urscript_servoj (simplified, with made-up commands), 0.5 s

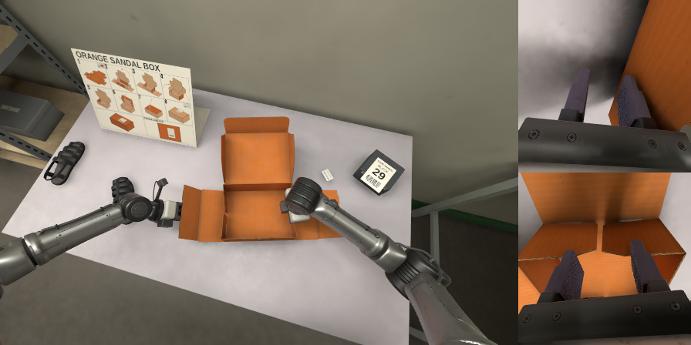R joints 20 26 -52 113 33 -103 139, 360 -111 93, -1 1 -100, -99 -16 1, 57. L joints 32 60 -78 102 94 -36 21, 355 247 43, 1 -62 -79, 2 -79 62, 35. Torso joints 480. Base. Head 0 69. Camera 216 -1 804, 36 0 -93, 0 -100 0
right: servoj([0.3489, 0.4546, -0.9146, 1.9786, 0.5769, -1.7957, 2.4324])
right: rq_move(100)
left: servoj([0.5599, 1.0508, -1.3608, 1.7757, 1.6360, -0.6247, 0.3596])
left: rq_move(161)
set_torso([0.480])
set_base([0.000, 0.000, 0.0000])
set_head([0.0000, 1.1998])

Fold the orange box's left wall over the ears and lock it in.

right: servoj([0.3403, 0.4589, -0.9210, 1.9691, 0.5648, -1.7765, 2.4285])
right: rq_move(98)
left: servoj([0.6324, 0.9865, -1.3830, 1.9340, 1.3292, -0.6941, 0.7656])
left: rq_move(157)
set_torso([0.479])
set_head([-0.0020, 1.1989])
